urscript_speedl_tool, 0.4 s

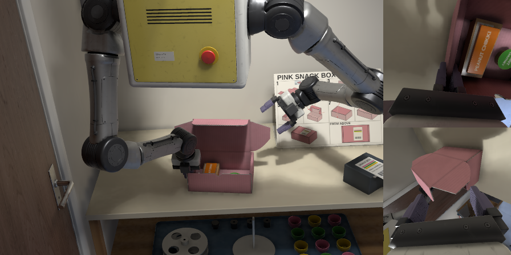R 227 811 1489, -82 56 -11, 57 80 -18, 90. L -80 964 1413, 5 95 31, 99 0 -16, 9. Base. Camera 1028, -4 48 87, 100 7 0

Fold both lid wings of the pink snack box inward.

speedl(in_tool([0.008, 0.002, 0.013, 0.04, -0.06, 0.00]), a=5) # right
rq_move(1) # right
speedl(in_tool([0.000, 0.000, 0.000, 0.00, 0.00, 0.00]), a=5) # left
rq_move(238) # left
set_base([0.000, 0.000, 0.000])
